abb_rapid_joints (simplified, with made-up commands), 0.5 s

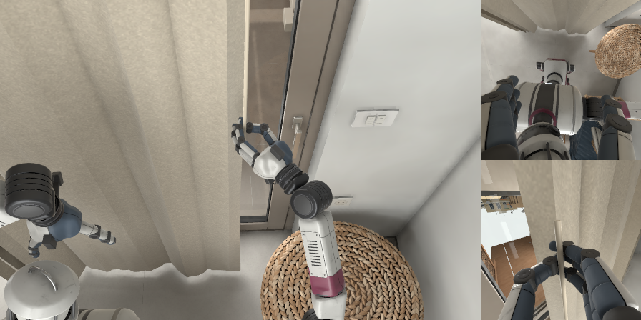R joints 144 89 88 99 -41 -41 -122, 570 -412 1363, 78 62 8, -62 78 -1, 0, tips 0 -2 142, 23 -8 141, 0 8 148, -23 -4 142. L joints 170 2 91 67 -26 -113 170, 314 -53 1350, 0 0 -100, 0 -100 0, 126, tips 0 76 145, 23 -74 147, 0 -74 147, -23 -74 147. Torso joints 143. Camera -32 -377 2272, 49 -3 -87, -5 -100 1
T_ROB_R: MoveAbsJ [144.0,88.8,88.4,99.0,-40.6,-40.9,-121.7], v10, fine, tool0;
T_ROB_R: g_MoveTo 0.0;
T_ROB_R: Set_thumb [0.0,-2.2,141.8];
T_ROB_R: Set_index [23.0,-8.1,140.9];
T_ROB_R: Set_middle [0.0,8.1,148.0];
T_ROB_R: Set_ring [-23.0,-3.9,141.7];
T_ROB_L: MoveAbsJ [169.6,1.8,90.6,67.2,-26.3,-112.6,169.9], v10, fine, tool0;
T_ROB_L: g_MoveTo 126.1;
T_ROB_L: Set_thumb [0.0,75.7,144.9];
T_ROB_L: Set_index [23.0,-74.1,146.5];
T_ROB_L: Set_middle [0.0,-74.1,146.5];
T_ROB_L: Set_ring [-23.0,-74.1,146.5];
Set_torso [143.2];

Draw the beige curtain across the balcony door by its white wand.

T_ROB_R: MoveAbsJ [145.8,91.7,88.2,85.8,-41.6,-46.2,-128.3], v300, fine, tool0;
T_ROB_R: g_MoveTo 0.2;
T_ROB_R: Set_thumb [0.0,17.0,128.9];
T_ROB_R: Set_index [23.0,-10.6,139.6];
T_ROB_R: Set_middle [0.0,-13.1,137.9];
T_ROB_R: Set_ring [-23.0,-8.8,139.8];
T_ROB_L: MoveAbsJ [169.6,1.7,90.6,67.2,-26.3,-112.6,170.0], v10, fine, tool0;
